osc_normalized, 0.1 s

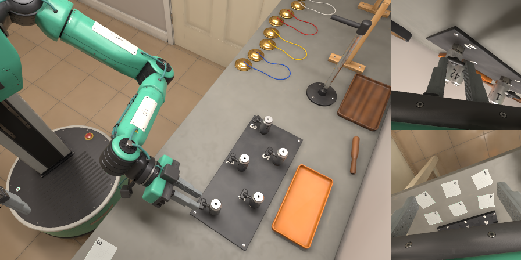R 551 -77 240, 0 0 -100, 0 100 0, 110. L 711 235 49, 79 32 -52, -53 79 -31, 24. Camera 845 105 694, -36 36 -86, 72 70 -1

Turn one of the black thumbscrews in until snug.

[0.000, 0.000, 0.000, 0.000, 0.000, 0.000, -1.00, 0.005, -0.001, 0.006, -0.277, -0.114, 0.181, 0.57]
